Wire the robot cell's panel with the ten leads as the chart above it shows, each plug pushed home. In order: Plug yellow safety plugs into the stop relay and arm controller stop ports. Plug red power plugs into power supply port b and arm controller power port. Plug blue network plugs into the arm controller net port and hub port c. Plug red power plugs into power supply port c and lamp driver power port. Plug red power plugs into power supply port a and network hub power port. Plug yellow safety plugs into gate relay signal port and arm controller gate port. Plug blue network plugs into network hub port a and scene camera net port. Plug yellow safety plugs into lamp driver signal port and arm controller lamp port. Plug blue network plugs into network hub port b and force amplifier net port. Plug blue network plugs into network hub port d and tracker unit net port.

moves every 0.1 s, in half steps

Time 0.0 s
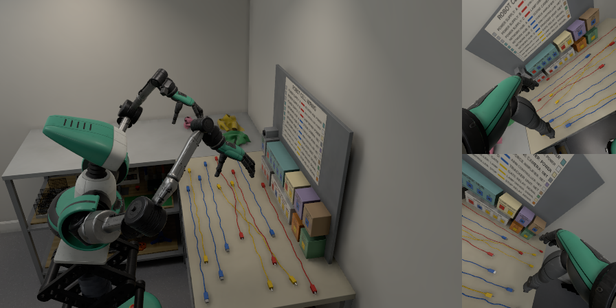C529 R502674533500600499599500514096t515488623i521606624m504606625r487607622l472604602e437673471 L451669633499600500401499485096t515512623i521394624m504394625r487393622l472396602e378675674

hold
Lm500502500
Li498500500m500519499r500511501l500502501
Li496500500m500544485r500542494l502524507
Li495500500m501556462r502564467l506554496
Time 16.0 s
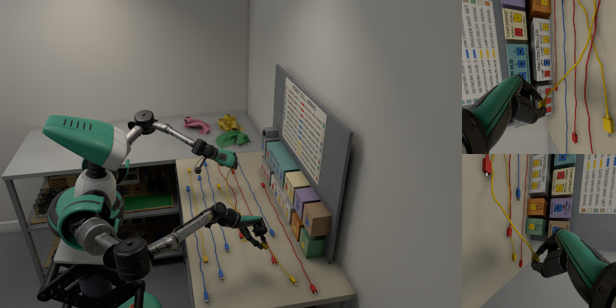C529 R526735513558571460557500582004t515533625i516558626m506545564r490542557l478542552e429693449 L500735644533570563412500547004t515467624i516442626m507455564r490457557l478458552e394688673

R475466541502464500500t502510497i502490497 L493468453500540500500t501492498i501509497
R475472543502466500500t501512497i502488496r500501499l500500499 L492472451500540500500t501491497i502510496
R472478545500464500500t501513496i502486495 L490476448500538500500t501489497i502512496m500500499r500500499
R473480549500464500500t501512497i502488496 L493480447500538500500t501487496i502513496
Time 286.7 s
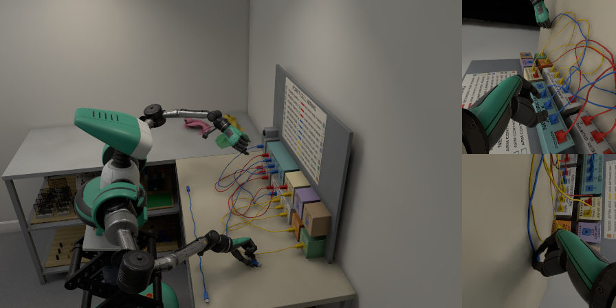C529 R519770523565570471541500591003t515535624i516561625m506544573r490541565l479539559e430707451 L516715647570570514481500598017t515476624i515430625m507456574r490460566l478461559e402688694

Rm500500497r500500497
Rm500500497r500500497l500500498
Rm500500497l500500498
Rm500500497r500500497l500500498
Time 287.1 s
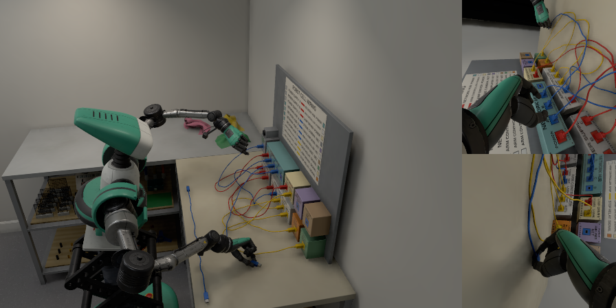C529 R519770523565570471541500591002t515535624i516561625m506544568r490540561l479539555e430707451 L516715647570570514481500598017t515476624i515430625m507456574r490460566l478461559e402688694

hold
Rm500500497r500501498l500501498
hold
hold
R499492502
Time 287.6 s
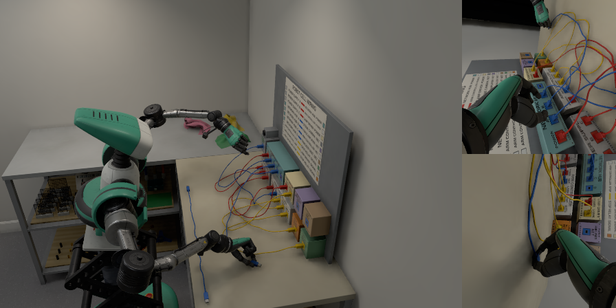C529 R519770523565570471541500591002t515535624i516561625m506544566r490541559l479540553e430707451 L516715647570570514481500598017t515476624i515430625m507456574r490460566l478461559e402688694

R499478504500498500500i501495499m500501499r500501499l500501499
R500450506500492500500
R498424512500486500500
R496404518500480500500
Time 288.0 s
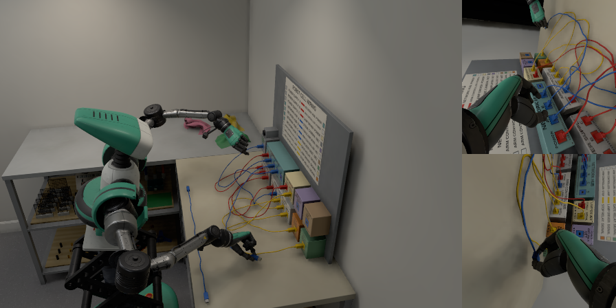C529 R519761524566570474536500593003t515535624i516561625m506545565r490542558l478541552e427707450 L516715647570570514481500598017t515476624i515430625m507456574r490460566l478461559e402688694

R497394524500476500500
R500392532500474500500t501507498i501493498r499501499
R505398544500472500500t501509497i501491497m500500499
R515410557499472502500t501510497i501490497r500501498l500501499
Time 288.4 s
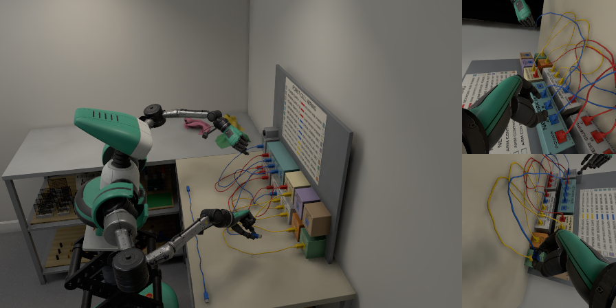C529 R519737533570570488516501599002t515535624i516561625m506545564r490543557l478541552e430702452 L516715647570570514481500598017t515476624i515430625m507456574r490460566l478461559e402688694

R527424567501472503500t501512496i501488496
R543448575502472501500t502513496i502487496m500500499r500500499
R557472577500472500500t501514495
R574494570500472500500e579472556
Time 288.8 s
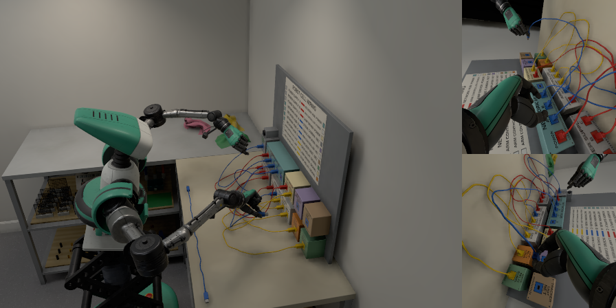C529 R528728547570571500499501600002t515536624i516561625m507545563r490543556l478542551e442696459 L516715647570570514481499598017t515476624i515430625m507456574r490460566l478461559e402688694

R584508558501474498500i502487495e574482563
R589516545503480499500e568498564
R583520535503486499500e560510561
R571516522501492498500
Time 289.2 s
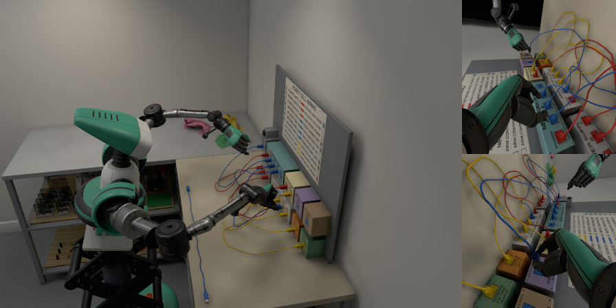C529 R545730558569571512483500599002t514536624i516561625m507545563r490543556l478542551e457695472 L516715647570571514481499598017t515476624i515430625m507456574r490460566l478461559e402688694

R553512513
R532508506
R516502501
R504502499500500500500t502508498i501491498
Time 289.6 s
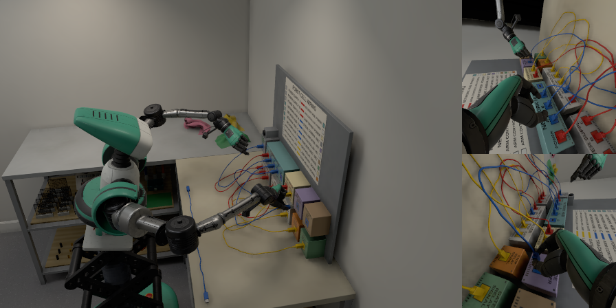C529 R553732560569571513482500598002t514536624i516561625m507545563r490543556l478542551e461697478 L516715647570570514481500598017t515476624i515430625m507456574r490460566l478461559e402688694

R501500498t502504499i500495499
hold
Rm500500501
Rr500500501l501499501
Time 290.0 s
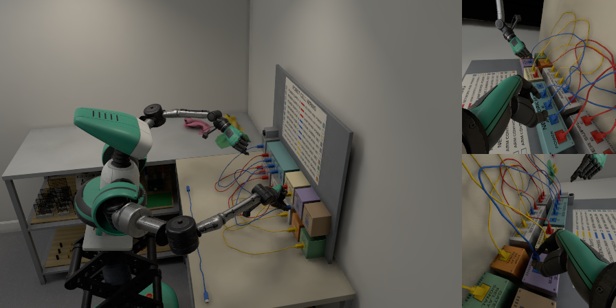C529 R553732560569571513482500598003t516535624i515561625m507545563r490543556l478542551e461697478 L516715647570570514481500598017t515476624i515430625m507456574r490460566l478461559e402688694

R505498497502498501500
R515498492505496504500
R519498492505496504500
R516500497503498503500
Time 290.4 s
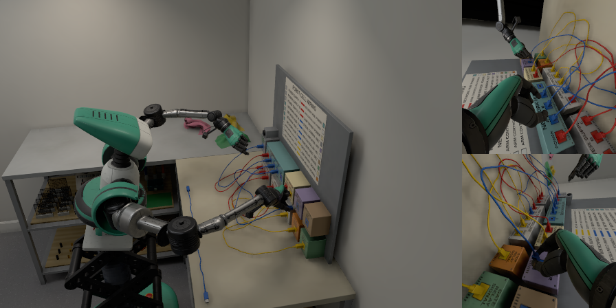C529 R556732559568572516480497598003t516535624i515561625m507545564r490543557l479541552e463698480 L516715647570570514481500598017t515476624i515430625m507456574r490460566l478461559e402688694

R512498502
R512498502
R510498503t499505498
hold
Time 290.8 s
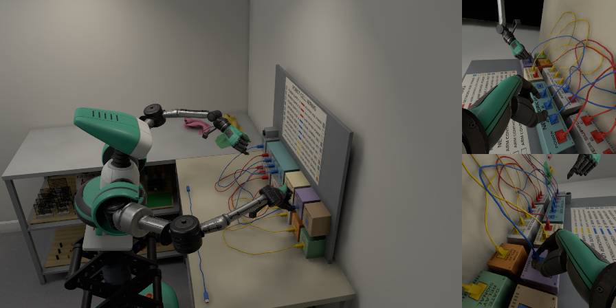C529 R558731560567572517479497598003t516535624i515561625m507545564r490543557l479541552e464699482 L516715647570570514481500598017t515476624i515430625m507456574r490460566l478461559e402688694

Rt498506498i501492497
Rt499508498i502491497r500500499l500500499
Rt499510497i502489496m500500499
Rt499512496i502488496l500501499
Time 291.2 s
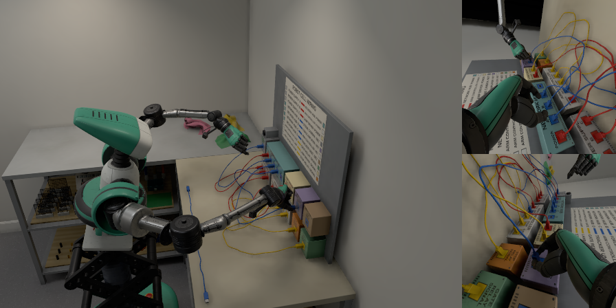C529 R558732560567572517479497598002t516535624i516561625m507545564r490543557l478541551e464699482 L516715647570570514481500598017t515476624i515430625m507456574r490460566l478461559e402688694

R505500497t499514496i502486495
hold
Rt499513496
R507500498
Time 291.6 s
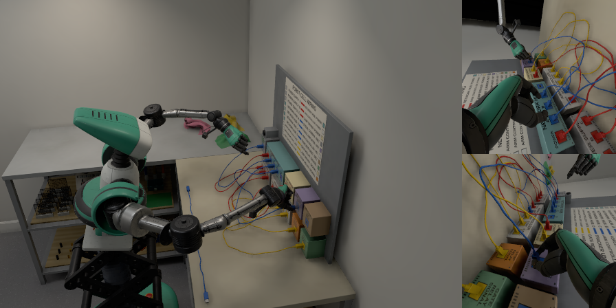C529 R558731560567572517479497598002t516536624i516561625m507545563r490543556l478542551e464699482 L516715647570570514481500598017t515476624i515430625m507456574r490460566l478461559e402688694

hold
hold
hold
R503502499
R498500499
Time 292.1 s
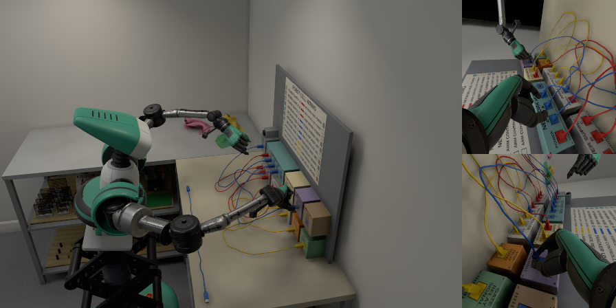C529 R558731560567572517479497598002t516536624i516561625m507545563r490543556l478542551e464699482 L516715647570570514481500598017t515476624i515430625m507456574r490460566l478461559e402688694

R492500498
R488500498
R486500498500492500500t499508497i501491497r500501499
R486498498501486498500t500504499i501494499
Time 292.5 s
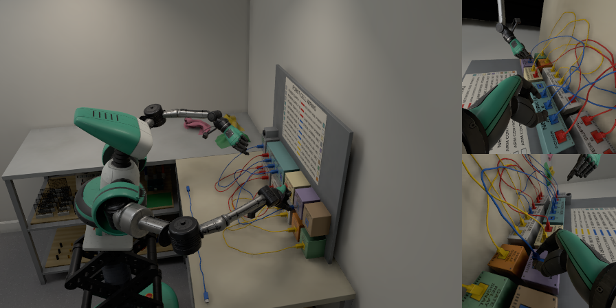C529 R556732559567572518478497597002t514536624i516561625m507545563r490543556l478542551e463699480 L516715647570571514481500598017t515476624i515430625m507456574r490460566l478461559e402688694

R489498496500486500500m500500501r499500500e499502497
R492500498500490500500t501505499r500499501l500499501e502500501
R498500499500494500500i501495498e503500503
R500500500
